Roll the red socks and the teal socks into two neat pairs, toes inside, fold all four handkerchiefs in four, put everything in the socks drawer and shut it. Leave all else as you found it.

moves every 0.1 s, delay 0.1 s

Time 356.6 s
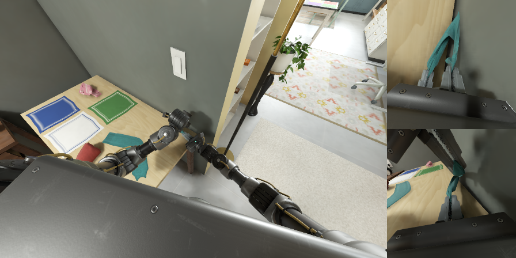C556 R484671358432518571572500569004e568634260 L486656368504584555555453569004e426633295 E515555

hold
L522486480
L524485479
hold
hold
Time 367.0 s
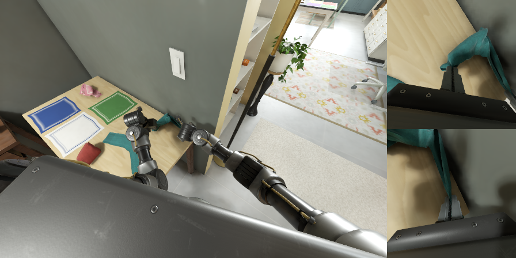C555 R488671363494583555570464561004e551619284 L437670370515591540598482504003e458640278 E515555

R501499499
hold
hold
R506500495
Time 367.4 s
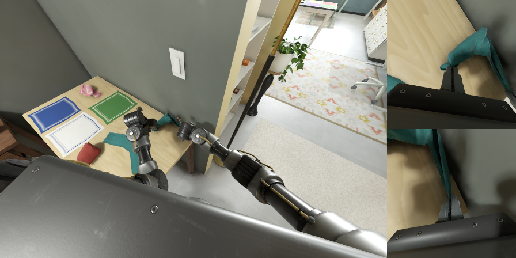C555 R489671363496584554571464561004e550618284 L437670369515591540598482503003e458640278 E515555

R511500491
R515500490
R515500489
R515500489
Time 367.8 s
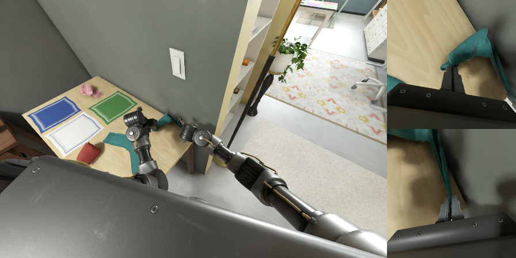C555 R493671361495583555571464561004e556622281 L437670369515591540598482504003e458640278 E515555

R516500488 L501499499
R518501487
R519501486
R516501489
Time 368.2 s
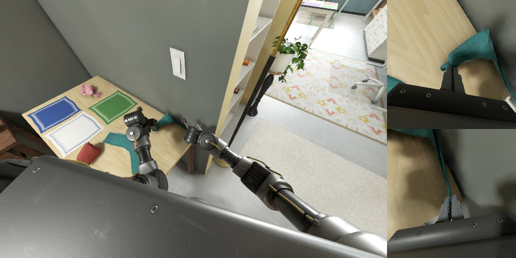C556 R497671357494583556571464561004e562625278 L438670369515591540598482504003e459640277 E515555

hold
R511501491 L502498498
hold
hold
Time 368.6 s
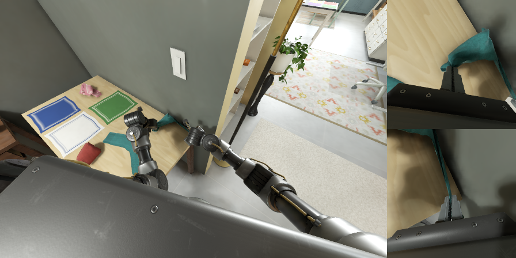C556 R499671356494583556570464561004e563625277 L438671369515591540598482504003e459640277 E515555

R513501490
R515501488
R514501488
hold
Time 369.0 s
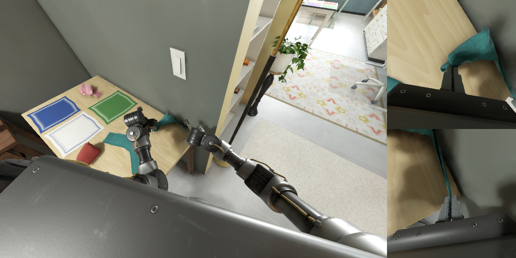C556 R499671356493582556570464561004e565625276 L438671369515591539598482504003e459640277 E515555

hold
R515501487
R518501486
R517501486
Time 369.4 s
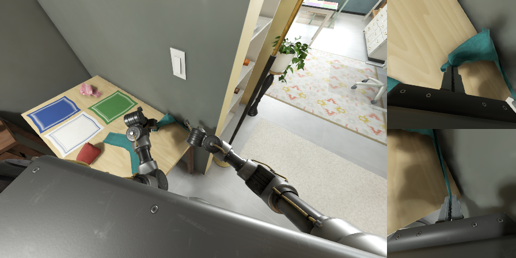C556 R500671355493582556570464561004e566626275 L438671369515591539598482504003e459640277 E515555

hold
hold
hold
R517502486
R520502484
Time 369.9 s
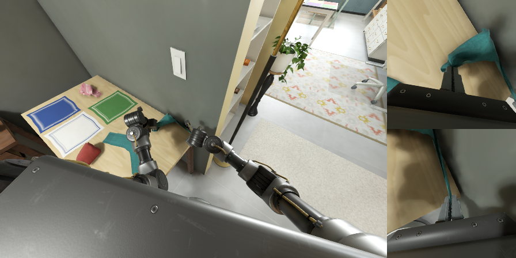C556 R501671355493582556570464561004e567626275 L438671369515591539598482504003e460639277 E515555

hold
R517501486
hold
hold
R519501484
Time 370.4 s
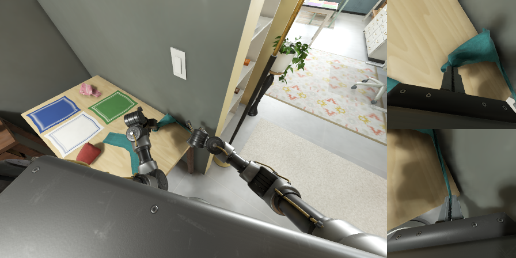C556 R502671354492582557570464561004e568626274 L438671369515591539598482504003e460639276 E515555

R521501483
R521502483
hold
hold
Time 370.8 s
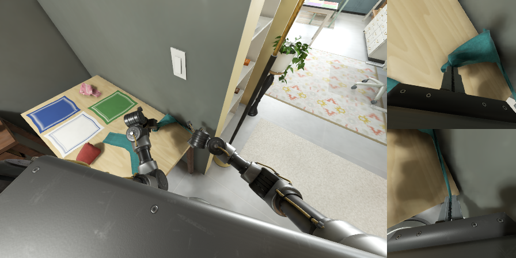C556 R503671353492582557570464562004e569627273 L438671368515591539598482504003e460639276 E515555

hold
R520501483
R522501482
hold
hold
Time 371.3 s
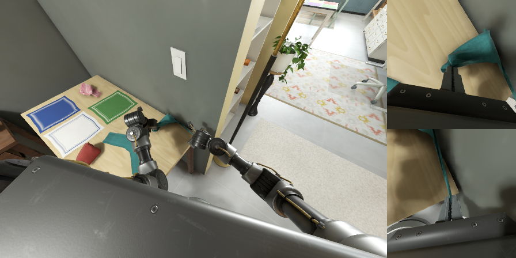C556 R504670352492582557570464562004e570627272 L438671368515591539598482504003e460639276 E515555

R519502484
L503495496
hold
R520502483
R522502482
R522502481
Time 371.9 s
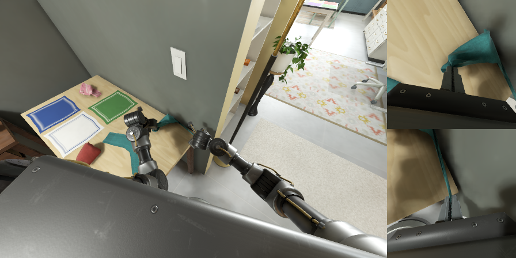C556 R505670352492582557570464562004e571628272 L438671368515591539598482504003e460639276 E515555

R521502482
hold
hold
R521502482
R523502481
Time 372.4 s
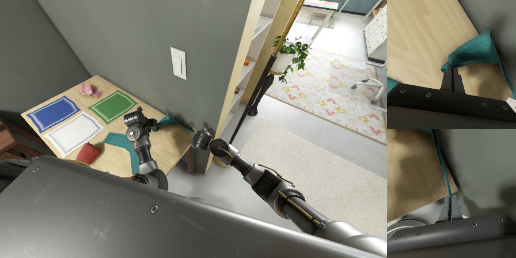C556 R505670351492582557570464562004e572628271 L438671368515591539598482504003e460639276 E515555

R523502481
hold
hold
hold
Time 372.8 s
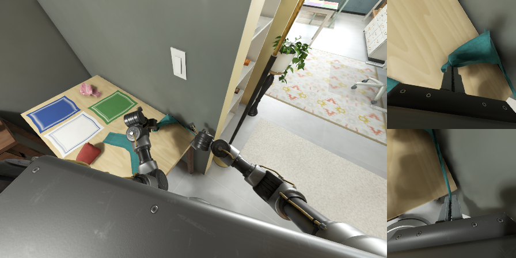C556 R506670351491582557570464562004e573628270 L438671368515591539598482504003e460639276 E515555

R521502482
R523502481
R523502481
hold
